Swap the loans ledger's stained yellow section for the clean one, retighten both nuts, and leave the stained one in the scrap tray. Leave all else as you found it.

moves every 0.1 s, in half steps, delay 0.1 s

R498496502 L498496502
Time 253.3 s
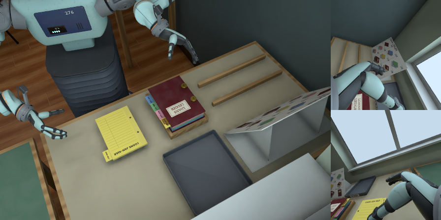C556 R401707379588540526528502404080t513490603i518589604m503590605e295711427 L507666414518528406415456471080t513510603i518411604m503411605e519640507

B498504504
B493514515
B487526528
B481537539
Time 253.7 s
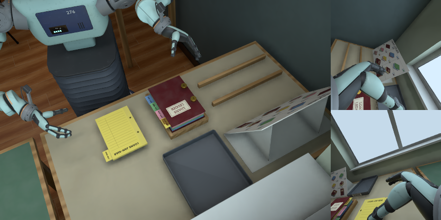C556 R410707383587540530532502405080t513490603i518589604m503590605e304711427 L515666422523528407416457466080t513510603i518411604m503411605e524641517

B476545548
B474549553
B474550553
R494500498 B476546549
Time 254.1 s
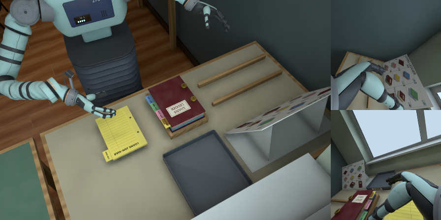C556 R449706406580541543547502412080t513490603i518589604m503590605e334711431 L546666461537527411423456454080t513510603i518411604m503411605e538641554

B480538541
B486528530
B493515517
hold
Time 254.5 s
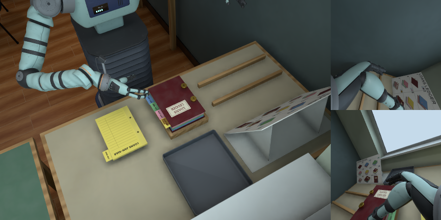C556 R469706422576541551555502416080t513490603i518589604m503590605e352711435 L561666486545527415427456447080t513510603i518411604m503411605e544639576

hold
hold
hold
hold
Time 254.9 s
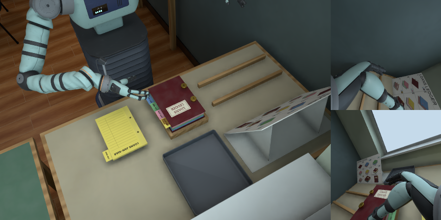C556 R468707420576540551555502416080t513490603i518589604m503590605e353711435 L559666484545528415427456447080t513510603i518411604m503411605e544640577

hold
hold
hold
R496500498 L496498498
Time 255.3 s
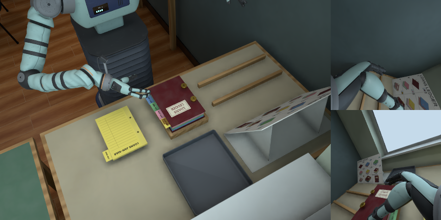C556 R468707420576540551555502416080t513490603i518589604m503590605e353711435 L560666485545528415427456447080t513510603i518411604m503411605e544640577

R498510500e493492486 L498510500e504516496
R500528502e487496473 L500526502e510544493
R500540502502500500500e488508469 L500540500e514568491
R498540500e491518472 L500542498e516580491
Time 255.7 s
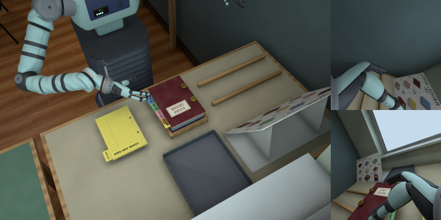C556 R468713420576540551555503416080t513490603i518589604m503590605e351711431 L560672484545528415427456447080t513510603i518411604m503411605e546649576

R498532500e495522474 L498532500500500500500e516582491
R498514502498500500500e497510478 L496514504e512564495
R496498504e497496488 L494498506
hold
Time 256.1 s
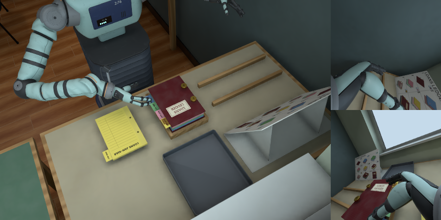C556 R468718420576541551554502416080t513490603i518589604m503590605e349713426 L560677484545528415427456447080t513510603i518411604m503411605e548663575

R496496504
hold
hold
hold
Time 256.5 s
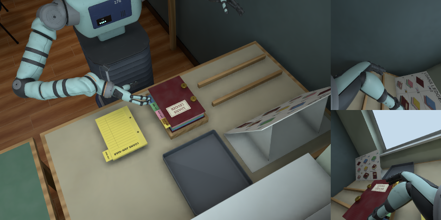C556 R468718420576540551555502416080t513490603i518589604m503590605e349713426 L560677484545528415427456447080t513510603i518411604m503411605e548662575

Li499500500m500511500
Li497500500m500533492
Li496500500m501548473
Li496500500m502539461
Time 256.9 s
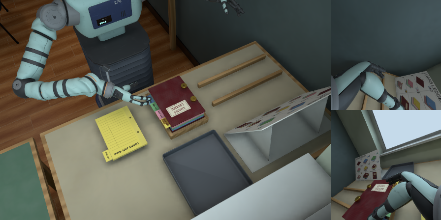C556 R468718420576540551555502416080t513490603i518589604m503590605e349713426 L560677484545528415427456447070t513510603i515411604m504444596e548662575

Lm502520466
Lm501505482
hold
Lm500500498
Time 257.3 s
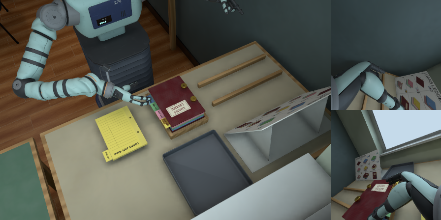C556 R468718420576540551555502416080t513490603i518589604m503590605e349713426 L560677484545528415427456447060t513510603i513412604m505463563e548662575

hold
Ri499500500m500489500
Ri497500500m500467492
Ri496500500m501452473
Ri496500500m502461461
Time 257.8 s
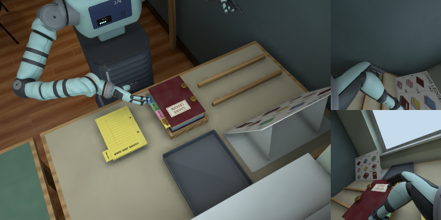C556 R468718420576540551555502416070t513490603i515589604m504556596e349713426 L560677484545528415427456447060t513511603i513412604m505463562e548662575

Rm502480466
hold
hold
hold
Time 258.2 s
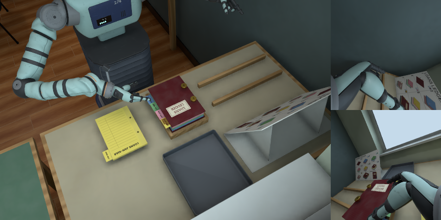C556 R468718420576540551555502416060t513490603i513588604m505536563e349713426 L560677484545528415427456447060t513511603i513412604m505463562e548662575

R498496502
R500492504506500498500
R502484508518500493500e502500498
R505476510531502488500e504498496
R509464512547504484500e504498496
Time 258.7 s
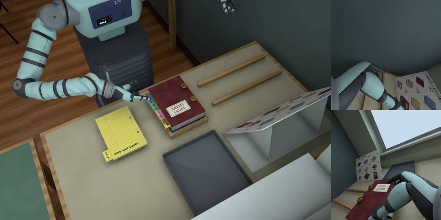C556 R469715421578533554555509417060t513490603i513588604m505536563e349713426 L560677484545528415427456447060t513511603i513412604m505463562e548662575

R511452511561504479500e506498496
R508442510575502476500e508498496
R508432506591502473500e508498496
R506424496605502473500e510498495
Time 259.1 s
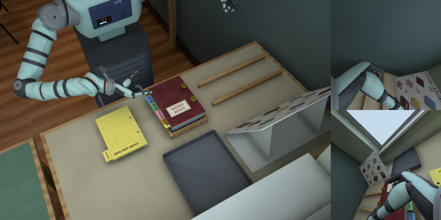C556 R471703423581490558556541428060t513490603i513588604m505536563e351712425 L560677484545528415427456447060t513511603i513412604m505463562e548662575

R503422484617502470500e510498495
R500424470629500469500e512498493
R496428456639496469500e512498493
R493440444648492466500e514498495
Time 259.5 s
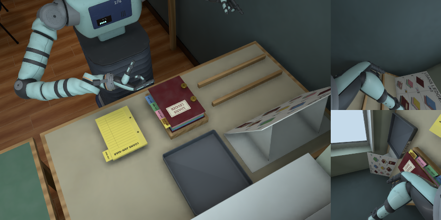C556 R472685417572433518569571486060t513490603i513588604m505536563e353711424 L560677484545528415427456447060t513511603i513412604m505463562e548662575

R493454436656490466500e514498495
R492472430660486464500e516500495
R492492430662486462500
R497510436666486459500e516498493
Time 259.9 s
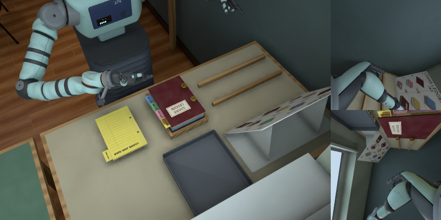C556 R470677399556444439580519556060t513490603i513588604m505536563e356710422 L560677484545528415427456447060t513511603i513412604m505463562e548662575

R499526446666486457500e516498493 L498496502
R502538460664490456500e514496493
R505544474658494456500e514494493
R505546488652498458500e514492493
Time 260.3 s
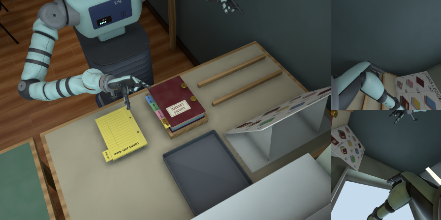C556 R471687387558526423566429526060t513490603i513588604m505536563e359709421 L560677484545528415427456447060t513511603i513412604m505463562e548662575

R506548500644506463500e516494493
R507550510629512475500e518494491
R505554516608514490500e520492491
R501556520586516506500e522492491
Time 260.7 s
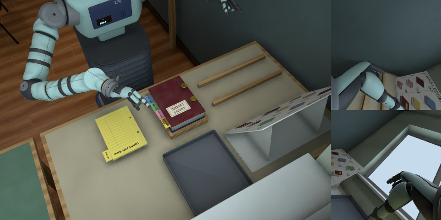C556 R473700388567569473546433442060t513489603i513588604m505536563e362708419 L560677484545528415428456447060t513511603i513412604m505463562e548663575

R499554526567512517500e524490493
R498550532553506523500e524492493
R494540534543504524500e522492493
R494532534535502522500e520494493
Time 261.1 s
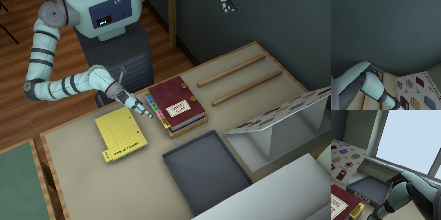C556 R473713395556583506546475415060t513489603i513588604m505536563e367707418 L560677484545528415428456447060t513511603i513412604m505463562e548662575

R494524530527500519500e516494495
R493516524521498513500e512496497
R493508516514498509500e508496498
R494502508506500506500
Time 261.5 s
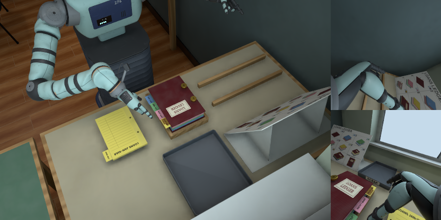C556 R471719402546586522547498412060t513489603i513588604m505536563e369706417 L560677484545528415428456447060t513511603i513412604m505463562e548662575

hold
hold
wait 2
R498496502
R496494504
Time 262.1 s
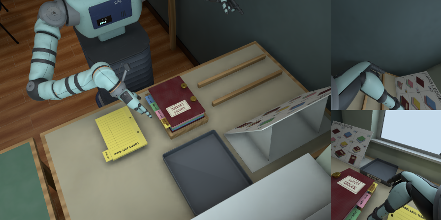C556 R471719402544587524547500412060t513489603i513588604m505536563e369706417 L560677484545528415427456447060t513511603i513412604m505463562e548663575

hold
R498496500
hold
hold
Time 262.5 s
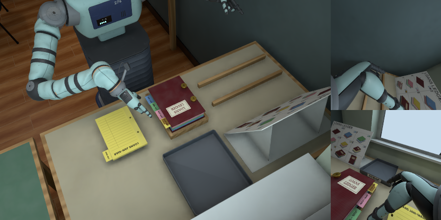C556 R471719403544587524547500412060t513489603i513588604m505536563e369706417 L560677484545528415428456447060t513511603i513412604m505463562e548663575

hold
L504500504496496506500
L518510507489486519500e504516500
L533524510480474533500e508532496
L541540512472464549500e510546492
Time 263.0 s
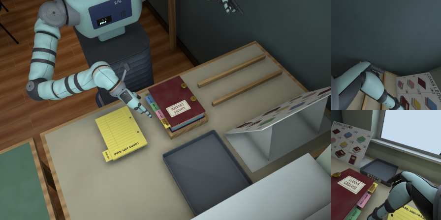C556 R471719403544587524547500412060t513489603i513588604m505536563e369706417 L563679485549528417437446445060t513511603i513412604m505463562e549667575

L542558506467456564500e513560485
L532578494464448576500e515572471
L513592473466444588500e517580447
L481598449473446596500e516582423
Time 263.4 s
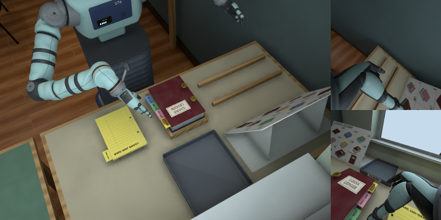C556 R471718403544587523547500412060t513489603i513588604m505536563e369705417 L572695485561537429496413451060t513511603i513412604m505463562e552683569

L448598423483448599500e513580399
L415580400497454598500e508564377
L382558390511462592500e499548360
L362532391524470581500e488530352
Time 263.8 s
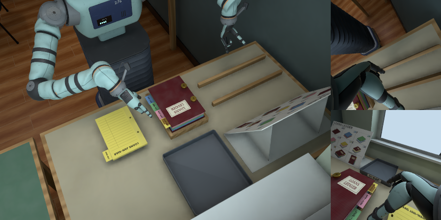C556 R471719403544587523547500412060t513489603i513588604m505536563e369706417 L558717467543573447572437472060t513511603i513412604m505463562e554697543

L355508399533478566500e476508353
L357488415539484552500e469492361
L368474433540488538500e464480378
L385470450537490524500e461474396
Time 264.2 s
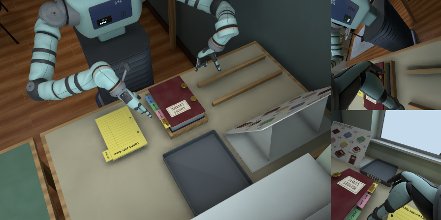C556 R471719403544587524547500412060t513489603i513588604m505536563e369706417 L526719446510597477596485476060t513511603i513412604m505463562e548695513

L410470465531494514500e464474420
L435476479522496509500
L461486490512498503500
L486492497504498502500
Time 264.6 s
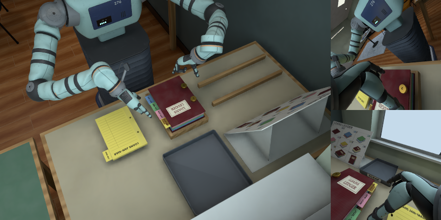C556 R471719402544587524547500412060t513489603i513588604m505536563e369706417 L508714439501600499598499479060t513511603i513412604m505463562e542690500

L498496502
hold
hold
hold
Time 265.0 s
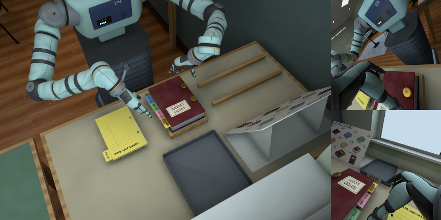C556 R471719403544587524547500412060t513489603i513588604m505536563e369706417 L507714439500600500598500480060t513511603i513412604m505463562e542690500

hold
L498496504
L498494506
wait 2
R502506504t500501501i500498501 L502506502t500499501i500502501
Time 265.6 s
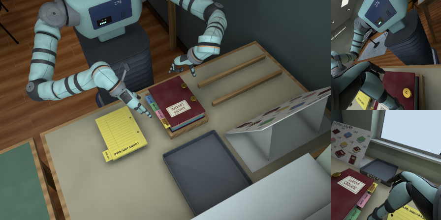C556 R471719403544587524547500412060t513489603i513588604m505536563e369706417 L507713440500600500598500480060t513511603i513412604m505463562e542689500

R504516506t500507501i500495501 L506518504t500493501i500507501
R506522506t500510501 L508532506t500488501i500512501
R508524506t500505501i500495500 L508542506t500488501i500512500
R506518506i500496500 L506542506500502500500i500511500
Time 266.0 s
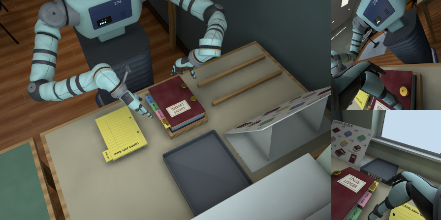C556 R472723403544587524547500412051t513496604i513582605m505536563e370709418 L509719440500600500598500480048t513503604i513422606m505463562e542694502

R502508504t500501500 L502536504t500494499i500504500
L500524502t500496498i500504500
Rt500501499 L498512502t500499500i500501500
Rt500502500i500496500 L498504502t500490500i501515498m500500499
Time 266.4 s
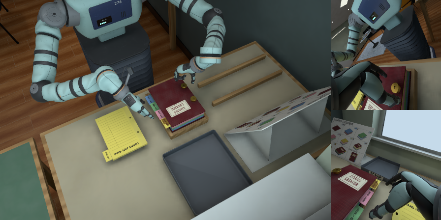C556 R473725404544587524547500412047t513498605i513579605m505536563e371710419 L510727440500600500598501479035t513494605i513430606m505463562e542698502

Rt500511502i500488501m500500498 Lt500499500i500501500m500501500
Rt500501500i500501500m499500500 Lt500498500m500500501
Lt500500499m500500501
Rm500500501 Li500504500
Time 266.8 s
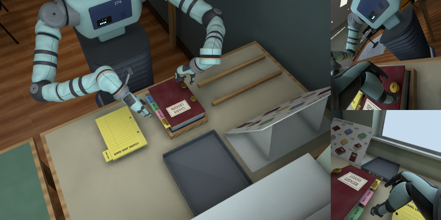C556 R473725404544587524547500412040t513503605i513575606m505536562e371710419 L510727440500600500598500479030t513491605i513433605m505464563e541698503

L498502502t500496500i500505500
L498510502t500494500i500505500
L500516502i500505500
L500520502t500496500i500505500
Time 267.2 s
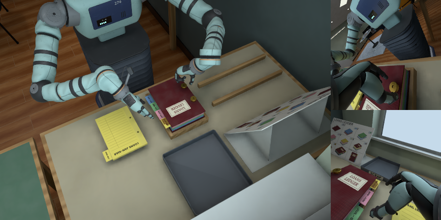C556 R473725404544587524547500412045t513500605i513579605m505536562e371710419 L510729440500600500598500479023t513486604i513437606m505463563e541700503

L498518500t500496500i500506500
L498512500498498498500t500496500i500506500
Lt500496500i500506500
L498498504500500500500t500496500i500501500
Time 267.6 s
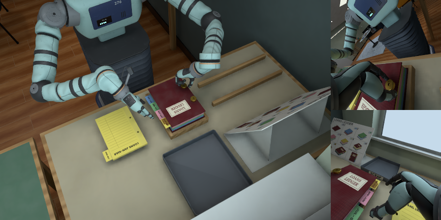C556 R473725404544587524547500412045t513500605i513579605m505536562e371710419 L510733440500600500598500480016t513482604i513443606m505463563e540702503

L500498502t500496500
Lt500496500
Lt500495500
Lt500495499i501508498m500500499
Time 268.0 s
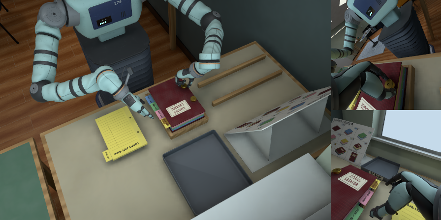C556 R473725404544587524547500412045t513500605i513579605m505536562e371710419 L510733440500600500598500480012t513478605i513442606m505463563e540702503

Lt501484495i503520493m500500498
L498498502500494500500t503473488i505531486m500500497
L498496502500458500500t503469486i505533484e505522526
L500496502500422500500m500500497
L500496504498408500500
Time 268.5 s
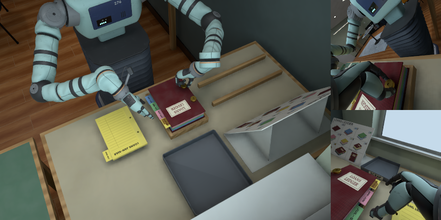C556 R473725403544587524547500412045t513500605i513579605m505536562e371710419 L509733440500600500600500502009t513476604i514445605m505463560e542706510

L500496502498404498500m500500497e515528563
R498498502 L500498502500404500500t506469486
L500498502500404500500
L500496502498404500500m500500497e506510538
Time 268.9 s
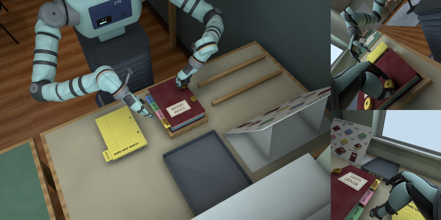C556 R472725404544587524547500412045t513500605i513579605m505536562e370710419 L509733440501600501573499569009t512476604i514445605m505463557e546709523

L500496502498410500500
L500496502498444500500
Lm500499498
hold
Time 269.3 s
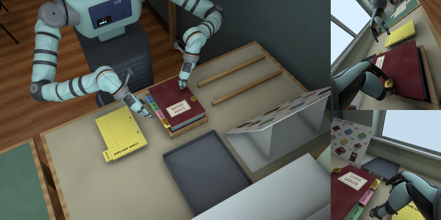C556 R473725404544587524547500412045t513500605i513579605m505536562e370710419 L509733440500600500529500596009t513476604i514445605m505463554e546710526

hold
Lt502483495i501517494
Lt499500500i500501500m500501501
Lt500501500i501499500
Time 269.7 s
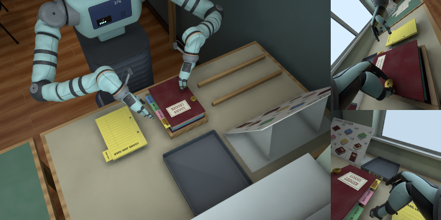C556 R473725404544587524547500412045t513500605i513579605m505536562e370710419 L509733440500600500529500596011t513477604i512444605m505462553e546710526

Lt500501500i502499500
Lt500502500i501499500
Lt500503500i500498500
Lt500509500i500492500m500500503
Lt500513500i499486500m500500505
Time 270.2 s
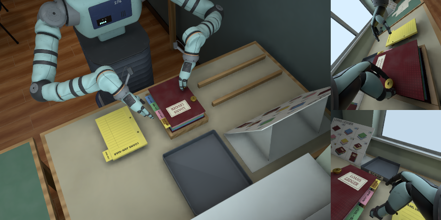C556 R473725404544587524547500412045t513500605i513579605m505536562e370710419 L510733440500600500529500596015t513480605i514441606m505463554e546710526

Lt500516500i499484500m500500505
Lt500516500i499485500m500500505
Li499492499m500500504
hold
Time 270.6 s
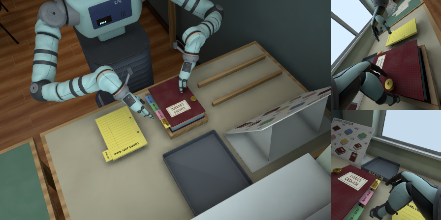C556 R473725404544587524547500412045t513500605i513579605m505536562e370710419 L510733440500600500529500596042t513498605i513422606m505464560e546710526

hold
Li500499500
hold
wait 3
L496496506
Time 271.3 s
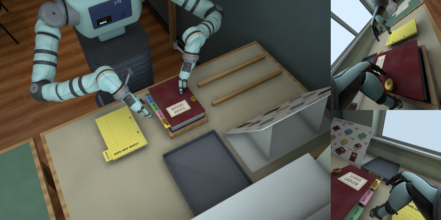C556 R473725404544587524547500412045t513500605i513579605m505536562e370710419 L510733440500600500529500596047t513502605i513420605m505463562e546710526

L491496516
L489496527
L490494533
L498496530
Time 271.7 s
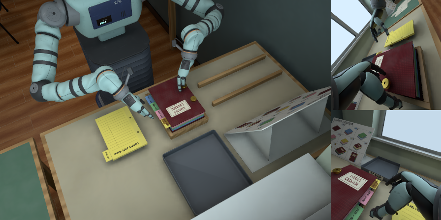C556 R473725404544587524547500412045t513500605i513579605m505536562e370710419 L508733445500600500529500596047t513502605i513420605m505463562e547710530

L509498522
L517496513
L518496509
L522498505
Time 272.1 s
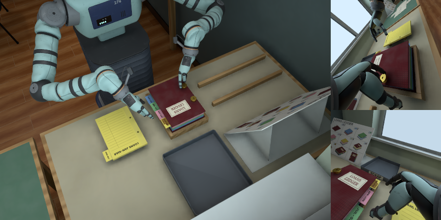C556 R472725404544587524547500412045t513500605i513579605m505536562e370710419 L510733448500600500529500596050t513502605i515415605m505463562e549709534

L526498505i498506501e500504508
L526496509i496510502
L521498515i496515503
L513498519i497519504
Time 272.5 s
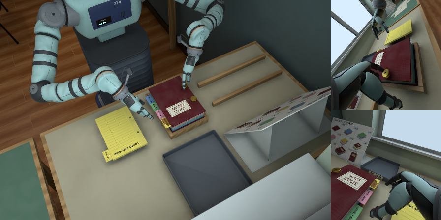C556 R472726403544587524547500412045t513500605i513579605m505536562e370710419 L515733449500600500529500596052t513502605i511409602m505463562e549709537

L499498524i500520504
L487498521i503517502
L479496513i503509501
L476498505i502496500
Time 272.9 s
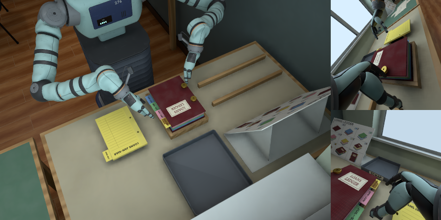C556 R473725404544587523547500412045t513500605i513579605m505536562e371710419 L514733453500600500529500596042t513502605i512430606m505463562e550708539

L474498503i501491500
L474496497
L477496487i500494499
L487498479i500495499
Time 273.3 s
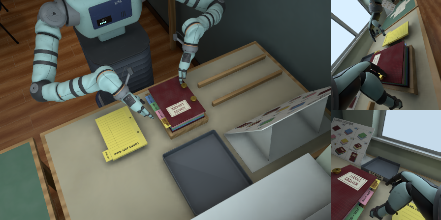C556 R473725404544587524547500412045t513500605i513579605m505536562e371710419 L508733452500600500529500596046t513502605i513422606m505463562e549709536

L503496478i500498499
L515496485
L522496497
L526496503
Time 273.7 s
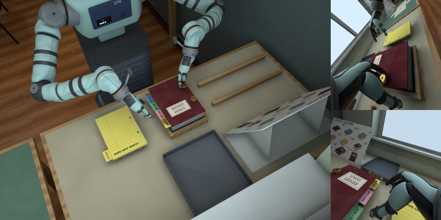C556 R472725404544587524547500412045t513500605i513579605m505536562e370710419 L510733448500600501530500596049t513502605i516417605m505463562e549709534

L526496505i497504501
L524496509i497508502
L521496517i497513503
L511498521i497516503
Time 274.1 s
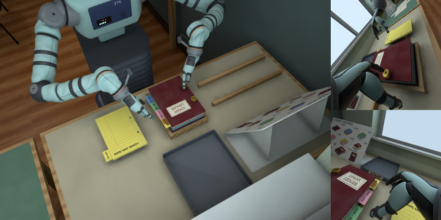C556 R473726403544587524547500412045t513500605i513579605m505536562e370710419 L515733449500600500529500596052t513502605i512409602m505463562e550708537

L499498524i499519504
L489498521i502517503e496508508
L479498515
L472498507i503504500
